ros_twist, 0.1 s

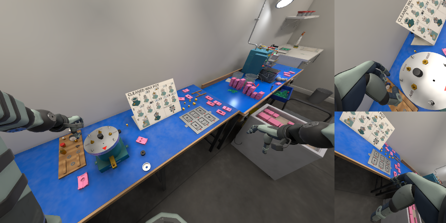R 443 -365 1076, -1 -1 -100, 99 16 -1, 81, tips 13 -10 103, 18 89 104, 3 90 105, -11 90 102. L 434 436 1077, 0 1 -100, -93 -37 0, 20, tips 14 -17 91, 14 -62 91, 5 -37 63, -9 -34 56. Base. Camera 138 1 1503, 74 6 -67, 8 -100 0

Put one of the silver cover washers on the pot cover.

right_twist: {linear: {x: 0.000, y: 0.000, z: 0.000}, angular: {x: 0.00, y: 0.00, z: 0.00}}
right_gripper: {position: 0.081}
right_thumb: {thumb_x: 0.000, thumb_y: 0.000, thumb_z: 0.000}
right_index: {index_x: 0.000, index_y: 0.000, index_z: 0.000}
right_middle: {middle_x: 0.000, middle_y: 0.000, middle_z: 0.000}
right_ring: {ring_x: 0.000, ring_y: 0.000, ring_z: 0.000}
left_twist: {linear: {x: 0.000, y: 0.000, z: 0.000}, angular: {x: 0.00, y: 0.00, z: 0.00}}
left_gripper: {position: 0.020}
left_thumb: {thumb_x: 0.000, thumb_y: 0.000, thumb_z: 0.000}
left_index: {index_x: 0.000, index_y: 0.000, index_z: 0.000}
left_middle: {middle_x: 0.000, middle_y: 0.000, middle_z: 0.000}
left_ring: {ring_x: 0.000, ring_y: 0.000, ring_z: 0.000}
cmd_vel: {linear: {x: -0.101, y: 0.256}, angular: {z: -0.02}}
